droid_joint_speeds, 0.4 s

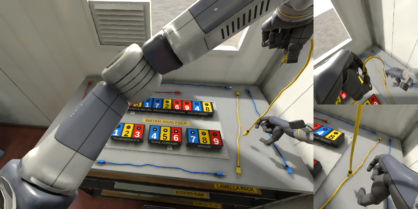R joints 90 51 -69 93 73 -72 0, 463 -394 866, 2 37 -93, 100 -5 0, 30, tips 15 16 112, 15 78 113, 6 43 74, -10 40 65, -21 39 59. L joints -30 107 -55 48 55 -91 60, 448 -279 1211, -11 -32 -94, -95 31 0, 2, tips 18 -34 107, 18 -57 109, 6 -45 63, -10 -43 56, -22 -42 51. Torso joints 526. Base. Camera 112 4 1387, 68 6 -73, 9 -100 0

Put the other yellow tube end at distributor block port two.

[0.12, -0.21, -0.18, 0.30, -0.42, 0.14, 0.58, 0.75, 0.002, 0.006, -0.008, 0.003, -0.009, -0.007, 0.000, 0.003, 0.002, 0.000, 0.000, 0.000, -0.001, -0.002, 0.000, 0.00, 0.00, 0.00, 0.00, 0.00, 0.00, 0.00, 1.00, 0.000, 0.000, 0.000, 0.000, 0.000, 0.000, 0.000, 0.000, 0.000, 0.000, 0.000, 0.000, 0.000, 0.000, 0.000, 0.002, 0.000, 0.000, 0.000]
